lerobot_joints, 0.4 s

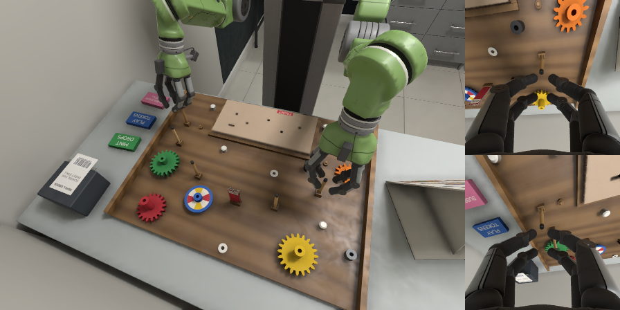R joints 7 -42 73 89 42 -126 -38, 450 -253 124, 33 -8 -94, 26 97 0, 16, tips 18 -16 147, 18 16 146, -18 16 146, -18 -16 146. L joints 1 -2 50 74 130 137 31, 567 195 124, 26 -3 -97, 13 99 0, 16, tips 18 16 147, 18 -16 147, -18 -15 146, -18 16 146. Torso joints 701. Base. Camera 838 122 596, -48 -26 -84, -35 93 -9
{"right_j1.pos": 6.8, "right_j2.pos": -41.7, "right_j3.pos": 73.2, "right_j4.pos": 89.2, "right_j5.pos": 41.9, "right_j6.pos": -126.0, "right_j7.pos": -38.3, "right_grip.pos": 13, "right_thumb_x.pos": 18.4, "right_thumb_y.pos": -16.3, "right_thumb_z.pos": 146.6, "right_index_x.pos": 18.4, "right_index_y.pos": 16.1, "right_index_z.pos": 145.9, "right_middle_x.pos": -18.4, "right_middle_y.pos": 15.9, "right_middle_z.pos": 146.3, "right_ring_x.pos": -18.4, "right_ring_y.pos": -15.9, "right_ring_z.pos": 146.3, "left_j1.pos": 0.9, "left_j2.pos": -2.2, "left_j3.pos": 50.5, "left_j4.pos": 74.1, "left_j5.pos": 130.4, "left_j6.pos": 137.2, "left_j7.pos": 30.7, "left_grip.pos": 13, "left_thumb_x.pos": 18.4, "left_thumb_y.pos": 16.4, "left_thumb_z.pos": 146.8, "left_index_x.pos": 18.4, "left_index_y.pos": -15.6, "left_index_z.pos": 146.6, "left_middle_x.pos": -18.4, "left_middle_y.pos": -15.5, "left_middle_z.pos": 146.3, "left_ring_x.pos": -18.4, "left_ring_y.pos": 15.5, "left_ring_z.pos": 146.3, "t1.pos": 701.2, "forward.pos": 0.0, "left.pos": 0.0, "turn_left.pos": 0.0}

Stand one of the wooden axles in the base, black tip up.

{"right_j1.pos": 6.7, "right_j2.pos": -41.7, "right_j3.pos": 72.3, "right_j4.pos": 89.6, "right_j5.pos": 41.2, "right_j6.pos": -125.0, "right_j7.pos": -38.9, "right_grip.pos": 13, "right_thumb_x.pos": 18.4, "right_thumb_y.pos": -17.0, "right_thumb_z.pos": 145.9, "right_index_x.pos": 18.4, "right_index_y.pos": 16.9, "right_index_z.pos": 146.1, "right_middle_x.pos": -18.4, "right_middle_y.pos": 16.6, "right_middle_z.pos": 146.3, "right_ring_x.pos": -18.4, "right_ring_y.pos": -16.6, "right_ring_z.pos": 146.3, "left_j1.pos": 0.7, "left_j2.pos": -2.2, "left_j3.pos": 49.8, "left_j4.pos": 74.4, "left_j5.pos": 130.9, "left_j6.pos": 136.4, "left_j7.pos": 31.3, "left_grip.pos": 14, "left_thumb_x.pos": 18.4, "left_thumb_y.pos": 16.8, "left_thumb_z.pos": 147.0, "left_index_x.pos": 18.4, "left_index_y.pos": -16.5, "left_index_z.pos": 146.8, "left_middle_x.pos": -18.4, "left_middle_y.pos": -16.2, "left_middle_z.pos": 146.5, "left_ring_x.pos": -18.4, "left_ring_y.pos": 16.3, "left_ring_z.pos": 146.5, "t1.pos": 701.0, "forward.pos": -0.1, "left.pos": 0.1, "turn_left.pos": 0.0}
